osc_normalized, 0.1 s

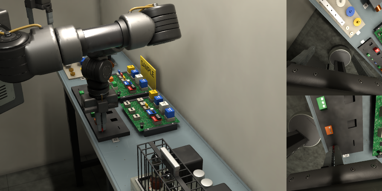R 359 -243 887, 0 0 -100, 85 -52 0, 4. L 565 266 1086, 0 0 -100, 0 -100 0, 110. Base. Camera -451 -1056 1619, 69 54 -48, 61 -79 -2

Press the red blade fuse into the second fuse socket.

[0.034, -0.002, 0.091, 0.000, 0.000, 0.000, 1.00, 0.000, 0.000, 0.000, 0.000, 0.000, 0.000, -1.00, 0.000, 0.000, 0.000]
